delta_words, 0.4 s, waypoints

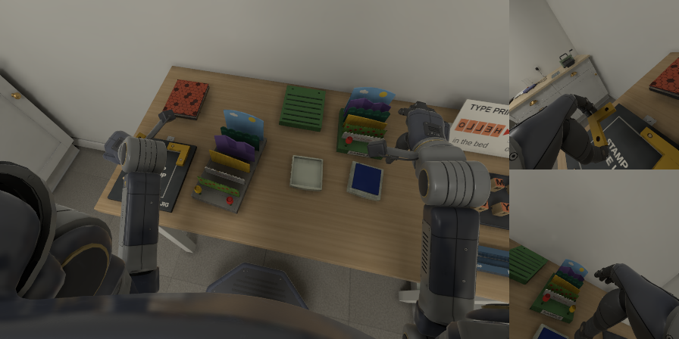R 329 464 335, 11 91 41, 32 -42 85, 96, tips 15 -12 123, 21 106 124, 4 106 125, -13 107 122, -28 104 102. L -318 570 354, -9 96 25, 87 20 -46, 62, tips 15 -8 124, 24 -86 126, 7 -86 125, -10 -42 56, -22 -41 51. Base. Head 12 62. Camera 657, 0 88 47, 100 0 0

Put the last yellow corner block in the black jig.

R right 0 L left 37 down 17 near 67 tipnear 10 ccw 13 tipright 5 close 15t500487499i499506500m500508499r500500500l501501501 B500500500 E500500
